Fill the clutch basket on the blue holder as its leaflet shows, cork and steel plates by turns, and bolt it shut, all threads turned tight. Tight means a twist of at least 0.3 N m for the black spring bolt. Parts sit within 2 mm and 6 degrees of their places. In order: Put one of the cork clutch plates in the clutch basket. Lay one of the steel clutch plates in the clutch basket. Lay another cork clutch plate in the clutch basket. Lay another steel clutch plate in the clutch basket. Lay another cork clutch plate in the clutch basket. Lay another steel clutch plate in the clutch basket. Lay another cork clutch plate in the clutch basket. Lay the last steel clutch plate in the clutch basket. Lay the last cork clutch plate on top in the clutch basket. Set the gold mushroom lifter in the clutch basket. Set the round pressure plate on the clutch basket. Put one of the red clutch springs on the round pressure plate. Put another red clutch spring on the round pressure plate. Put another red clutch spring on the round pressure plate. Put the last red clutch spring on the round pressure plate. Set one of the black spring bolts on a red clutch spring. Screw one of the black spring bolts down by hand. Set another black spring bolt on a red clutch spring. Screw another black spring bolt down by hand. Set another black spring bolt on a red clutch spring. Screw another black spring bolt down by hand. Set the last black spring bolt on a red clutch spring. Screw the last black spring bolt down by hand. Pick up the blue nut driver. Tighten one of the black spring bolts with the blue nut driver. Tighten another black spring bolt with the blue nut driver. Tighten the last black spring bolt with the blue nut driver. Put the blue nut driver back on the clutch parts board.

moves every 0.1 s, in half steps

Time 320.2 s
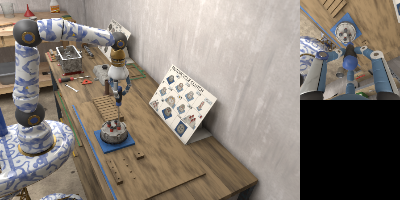C534 R473654487500600500576500435026t500480646i520509646m483513646e399578456

hold
R500498500
hold
R500498500500526500500t501513494i475497489m513482490
R500498500500568500500
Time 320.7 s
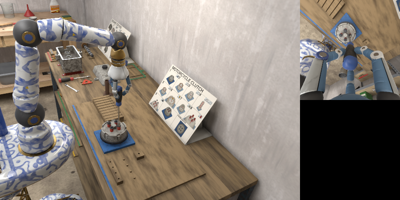C534 R473654487500600500568500426026t500480646i520509646m483512646e399578456

R500498500500598498500
R500498500500606498500
R498498500502608499500
R498498500502610500500t501513494i475498488m513481490
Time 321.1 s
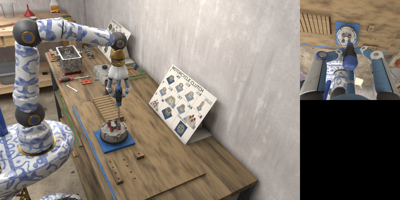C534 R473654488500600500498500400026t500480646i520509646m483512646e399578456

R498498500500610500500
R500498500500610500500
R500498498500586498500
R500498498500544500500
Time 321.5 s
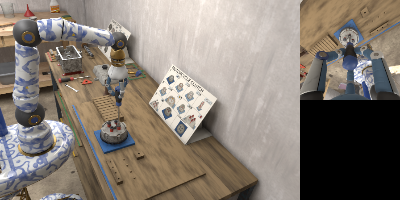C534 R473654487500600500437500422026t500479646i520509646m483512646e399578456

R500498500500514500500t501514494i474499489m512481490
R500498500
hold
Rt500496501i500499500m497502500
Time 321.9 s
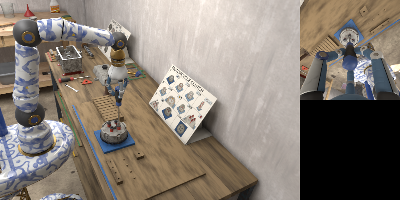C534 R473654488500600500436500423026t500479646i520509646m483512646e399578456

Rt500494502i501500500m496503500
Rt500492502m496503500
Ri500501499
Rt500501500i500501500m501499500
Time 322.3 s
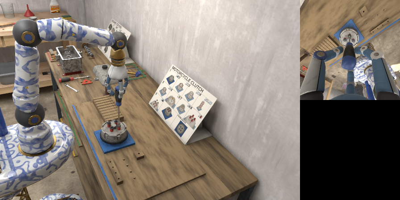C534 R473654487500600500435500424035t500472648i520509646m478515646e399578456

Rt500504499i499501500m502497500
Rt500505499i500502501
Rt500503499
hold
Rt500502499m500498501
Rt500503499m501497501
Rt500504498m501495501
Rt500504498m502495500
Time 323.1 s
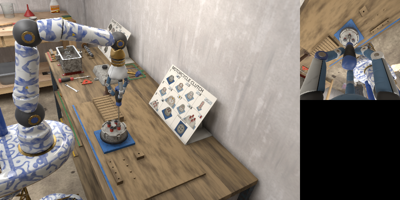C534 R473654487500600500435500424030t500477647i520511647m480512648e399578456

R500500500500476500500t500504498m502495498
R500500500500434500500m501496498
R500500500500402500500m499498499
R500500500498390500500
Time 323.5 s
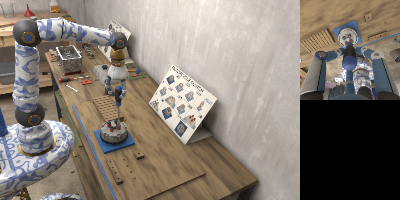C534 R473654488500600500471500404030t500478646i520512647m478510647e399578456

R500500500498388500500
R500498500500388502500t500497502i498498499m505505499
R500498500500388502500t500494503i497496498m506505498
R500500498500388500500t500493504i496494498m507505498
